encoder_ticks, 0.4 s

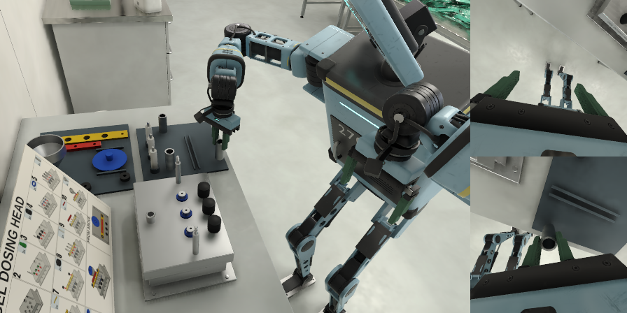R joints 95 79 -76 132 82 -87 37, 362 -344 887, 1 1 -100, 28 -96 -1, 29. L joints 142 45 -82 122 120 -102 82, 361 175 1122, -1 0 -100, 0 -100 0, 110. Torso joints 408. Base. Camera 882 387 1612, -48 -59 -65, -82 57 8
3131,2945,1184,3554,2985,1059,2469,29,3661,2559,1120,3436,3414,887,2978,110,408,0,0,2048

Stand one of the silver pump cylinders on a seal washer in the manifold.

3276,2824,1215,3494,3103,930,2532,20,3661,2559,1121,3435,3415,887,2978,110,407,0,0,2048
